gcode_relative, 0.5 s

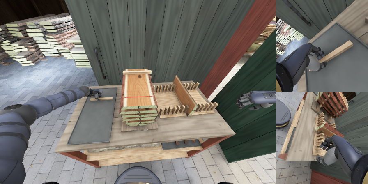R 447 -629 1055, 19 -10 -98, 31 95 -4, 34, tips 15 22 124, 21 71 125, 4 71 125, -12 72 122, -28 74 109. L 680 355 867, 0 -1 -100, -100 -6 0, 13, tips 15 -33 124, 24 -61 125, 6 -61 125, -10 -40 63, -21 -40 57. Base. Head 0 45. Camera 133 0 1499, 71 0 -71, 0 -100 0

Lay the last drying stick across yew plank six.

T1 G91 G1 X1.0 Y-1.1 Z0.0 A0.0 B0.0 C0.0 S34.2
T2 G91 G1 X-13.1 Y-10.7 Z80.9 A-0.6 B-0.1 C-2.3 S0.2
T2 M100 (thumb) -0.5 0.5 0.9
T2 M100 (middle) 0.4 1.0 0.0
T2 M100 (ring) 0.2 -0.5 -4.0
T2 M100 (little) -0.5 -0.3 -2.8
